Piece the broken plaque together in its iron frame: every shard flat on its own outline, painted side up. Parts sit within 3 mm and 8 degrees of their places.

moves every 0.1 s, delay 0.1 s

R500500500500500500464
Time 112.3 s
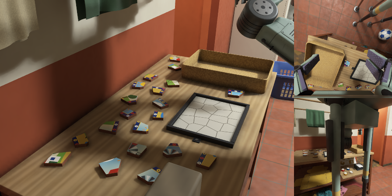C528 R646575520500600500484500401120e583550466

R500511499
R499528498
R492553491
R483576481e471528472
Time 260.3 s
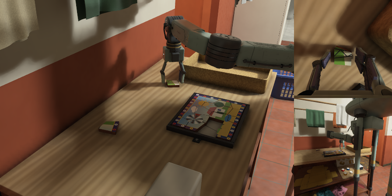C528 R531635548500600500599500514061e559574462

hold
hold
hold
R500500500500500500494
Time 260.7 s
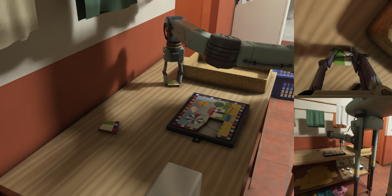C528 R531635548500600500599500514050e559574462

R500497500
R500491500
R501484494500495500500e502496495
R504478485500488500500e506490485
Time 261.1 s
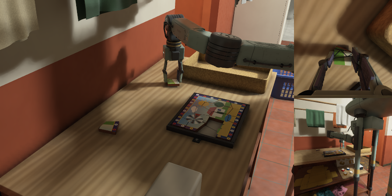C528 R531632547500600500599500517050e560572461

R509479470500476500500e511486472
R514485455500463500500
R517493444500455500500
R518498439500451499500
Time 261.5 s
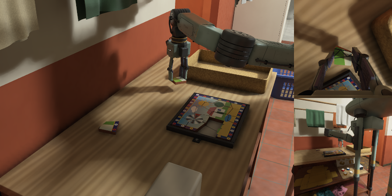C528 R536625529499600500579500561050e567566444

R519500438500450499500
R519500439500450499500
R519500438499450499500
R519500438500450499500
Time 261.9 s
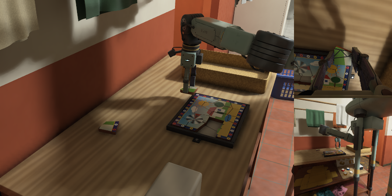C528 R545625503499600500517500598050e585561422

R519500439500450499500e552492460
R519500438500450499500e552507461
R519501439500451499500e553509466
R519502438500450499500e558501472
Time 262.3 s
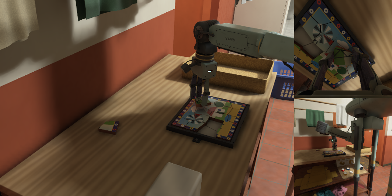C528 R553626477499600501447499585050e608561405

R517503445499455499500e553494481
R514506456499464499500
R508507472499477499500
R503506486500489499500
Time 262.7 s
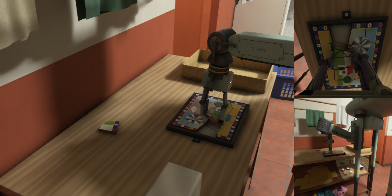C528 R559628459500600500411500546050e627560399

R501504496500497500500
hold
R500500500
R499499500500500500500
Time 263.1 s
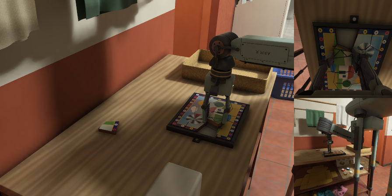C528 R559629457500600500410500544050e628560399

hold
R500500500
R500501500
R500503500
R500505500
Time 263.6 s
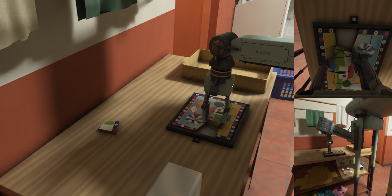C528 R559629457500600500410500544050e627560399

R500505500
R500505500
R500506501
R501505501
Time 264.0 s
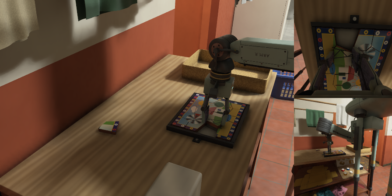C528 R559631457500600500410500544050e627561399

hold
hold
hold
R500500500500500500510
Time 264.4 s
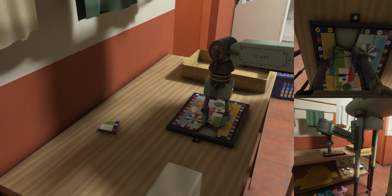C528 R559632458500600500410500544050e627561398

R500500500500500500509
hold
hold
hold
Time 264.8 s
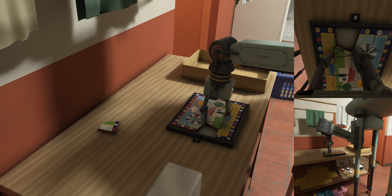C528 R559632458500600500410500544059e627561398

hold
R498497500500500500530
R494493500
R481490500
R466490501
R449493501500501500500
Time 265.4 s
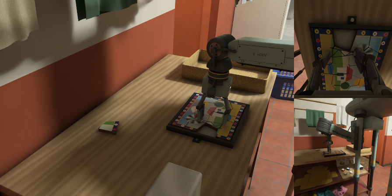C528 R553629458500600500410500544078e621560401

R438497501
R432499502
R431501502
R431501502500501501500
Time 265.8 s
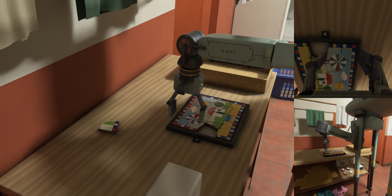C528 R527628458501600500410501544089e599562410

R433501501
R431500502
R433502502499501501500
R436504501
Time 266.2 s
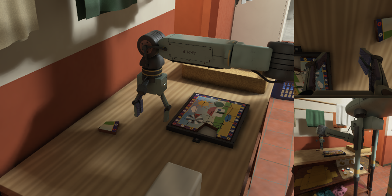C528 R499628459501600501411501545089e579568426

R441507501
R450511501
R460515501
R474516500
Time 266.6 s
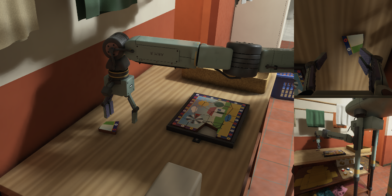C528 R476631459502600501411501546089e563576450

R489512500
R496507499
R499502498
hold
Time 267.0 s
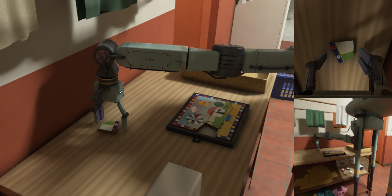C528 R471635459500600500411500546089e561578454

hold
R500500500500500500460
hold
hold
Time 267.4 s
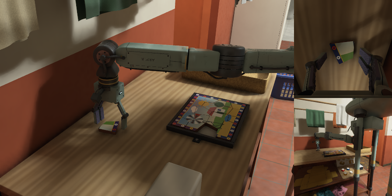C528 R471635459500600500411500546086e561578454

hold
hold
hold
hold
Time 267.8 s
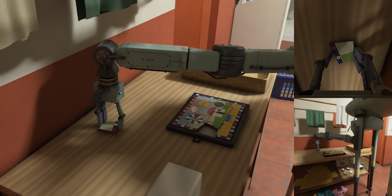C528 R471635459500600500411500546056e561578453

hold
hold
hold
R500500500500500500490
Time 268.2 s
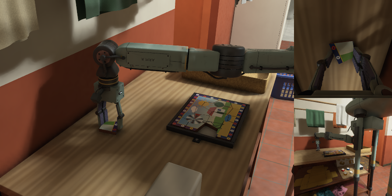C528 R471635459500600500411500546055e561578453

R500496500
R500491500
R506483499500505500500
R517477497500512500500
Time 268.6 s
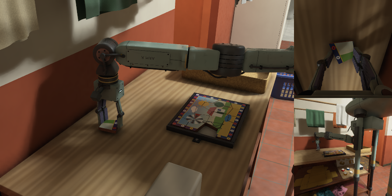C528 R472632459500600500413500549055e562576452

R530480494500521500500
R543486493500529500500
R552493492501535500500
R559497491501540499500e544494445
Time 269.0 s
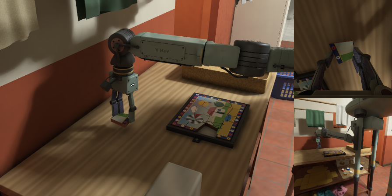C528 R489626457499600499438500578055e575568430

R564499490501544499500e546499449
R566500490501545498500
R566499490501544498500
R567500490500545499500
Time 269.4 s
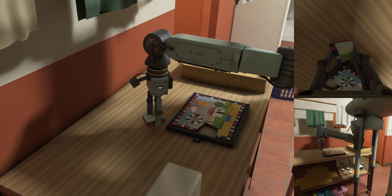C528 R516626452499600500497500600055e596568410

R566500490500546499500
R565501490500546499500
R562503491500543499500
R552505492501535499500
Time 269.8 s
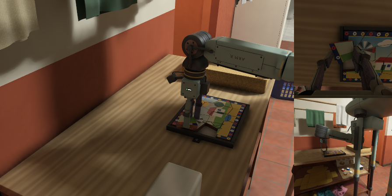C528 R543626448498600499558501581055e619570398

R537506495500525498500
R520507497500514498500
R507505499500506499500
hold
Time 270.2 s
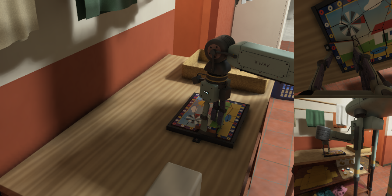C528 R553629447500600500576500565055e627573395

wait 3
R500501501
R500502501
R500504501
R500505500
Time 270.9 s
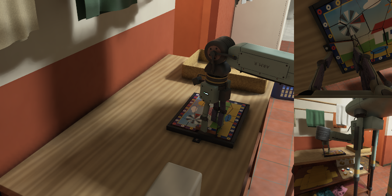C528 R553629447500600500576500565055e627573395

R500506500
R500506501
R500505501
hold
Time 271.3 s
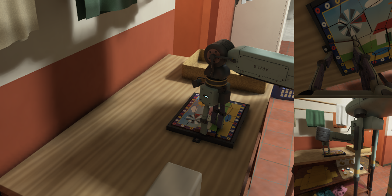C528 R553632447500600500576500565055e627575395

hold
hold
R500500500500500500510
R500500500500500500509
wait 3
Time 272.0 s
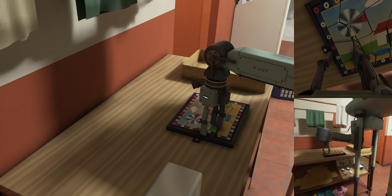C528 R553632447500600500576500565057e627575395

hold
hold
hold
R500497500500500500540
R500493501500500500540
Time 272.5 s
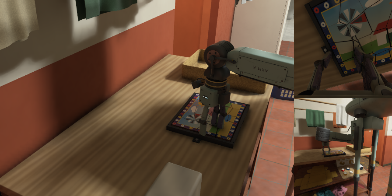C528 R553632447500600500576500565064e627575395

R499486504500500500540
R499480509500500500540
R497475517500500500534
R495472526
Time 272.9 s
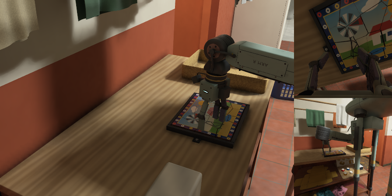C528 R553626450500600500576500565089e624570397

R494472535
R493471543
R492474547
R492479545
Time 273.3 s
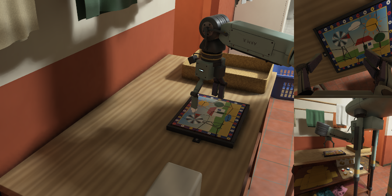C528 R550613466500600499576500565110e612561404

R494485534
R496490524
R498495511
R499498504
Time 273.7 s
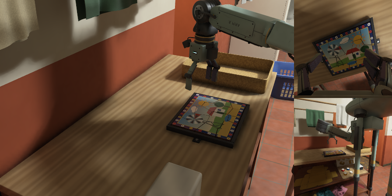C528 R548608479500600499576500565110e604557409

hold
hold
hold
hold
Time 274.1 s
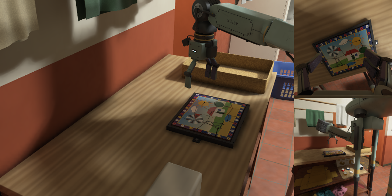C528 R548607479500600500576500565110e604557409

hold
hold
hold
hold
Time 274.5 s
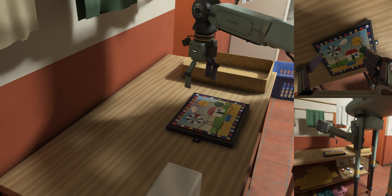C528 R548607479500600500576500565110e604557409

done
